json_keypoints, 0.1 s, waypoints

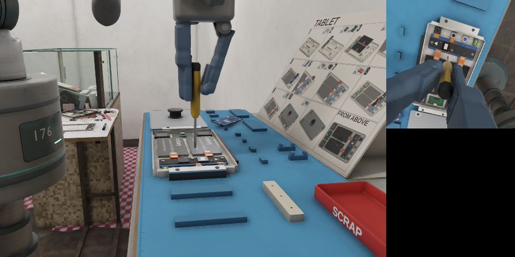R 566 -177 132, 0 0 -100, -94 -35 0, 13. Base. Camera 674 -642 203, -21 94 -26, 98 22 0
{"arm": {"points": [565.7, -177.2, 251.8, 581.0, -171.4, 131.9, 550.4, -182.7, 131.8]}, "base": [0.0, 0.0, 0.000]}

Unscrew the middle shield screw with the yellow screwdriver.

{"arm": {"points": [566.3, -177.0, 251.6, 576.7, -173.1, 131.5, 554.7, -181.2, 131.6]}, "base": [0.8, 0.9, 0.000]}
